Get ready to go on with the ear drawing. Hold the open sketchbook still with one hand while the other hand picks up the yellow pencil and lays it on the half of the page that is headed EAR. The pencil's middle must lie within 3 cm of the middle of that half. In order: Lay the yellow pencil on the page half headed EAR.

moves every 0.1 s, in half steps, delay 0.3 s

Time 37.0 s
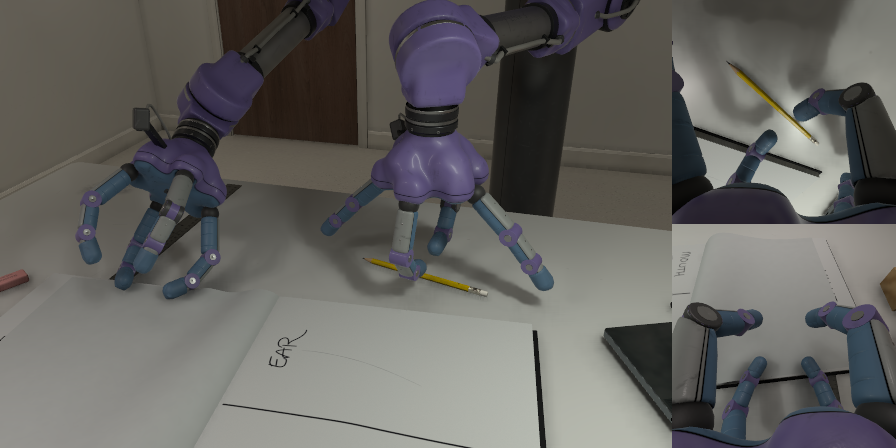C527 R437592405471554421447560560080t500450679i550500679m500550679r450500679 L526600414500600500551500586035t500528663i646500658m500474663r355500658

L500508500t500495500m500506500
L500506500t500495500m500506500
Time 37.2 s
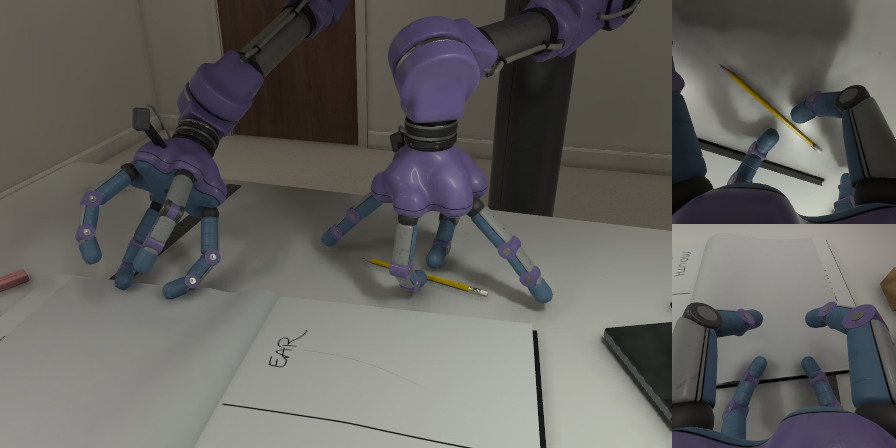C527 R437592405471554421447560560080t500450679i550500679m500550679r450500679 L526604414500600501552499585027t500524663i646500658m500477663r354500657

Lt500495500m500505500
Lt500495500m500505500
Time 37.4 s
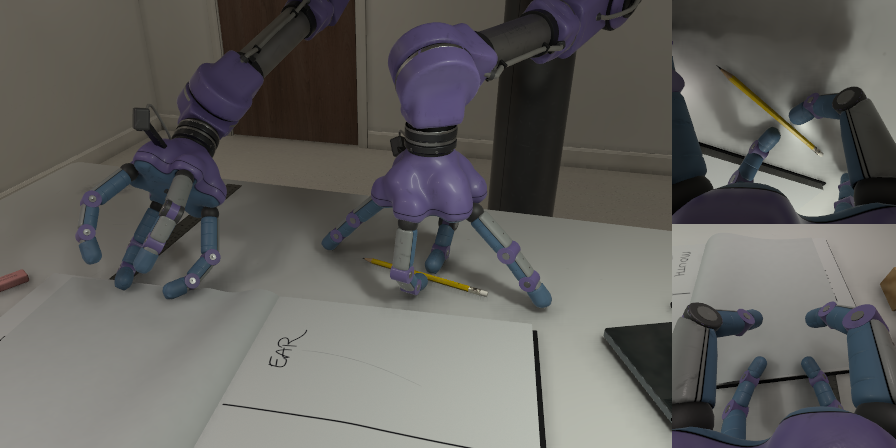C527 R437592405471554421447560560080t500450679i550500679m500550679r450500679 L526605414500600500552500585021t500521663i646500658m500480663r354500657

Lt500495500m500505500
Lt500495500m500505500
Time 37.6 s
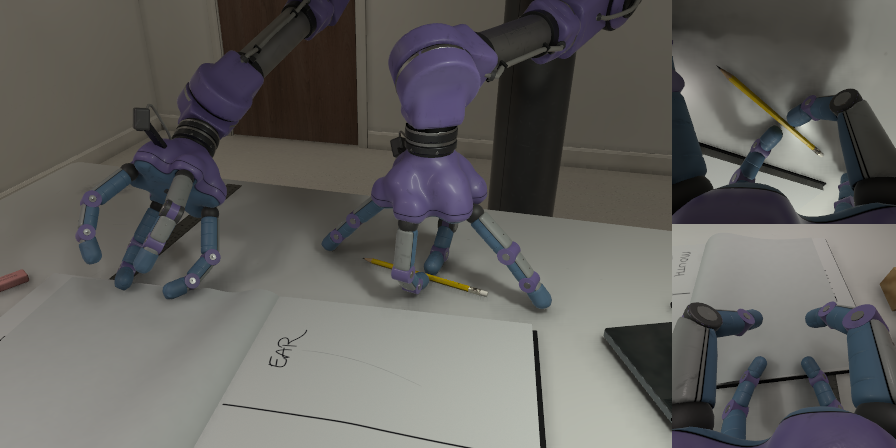C527 R437592405471554421447560560080t500450679i550500679m500550679r450500679 L526605414500600500552500585014t500518663i646500658m500484663r354500657

Lt500495500m500505500
Lt500501500m500501500
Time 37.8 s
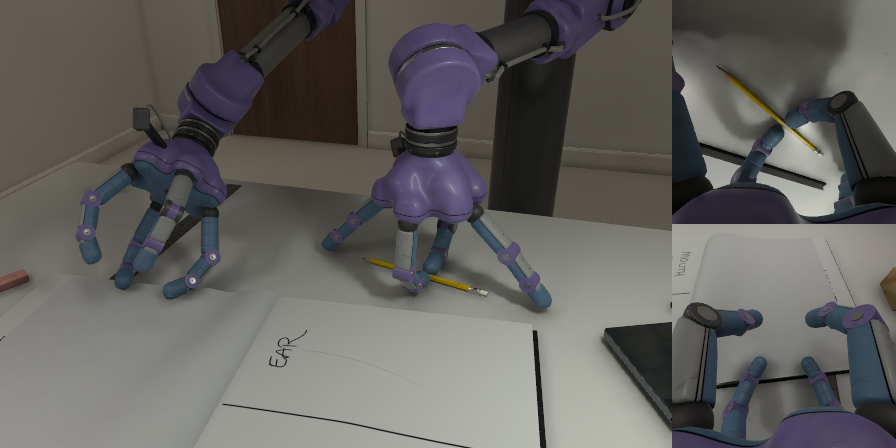C527 R437592405471554421447560560080t500450679i550500679m500550679r450500679 L526605414500600500552500585008t500514663i646500658m500487663r354500657

Lt500499498i499500501m500503497r501500502
Lt500498497i494500505m500504496r505500504
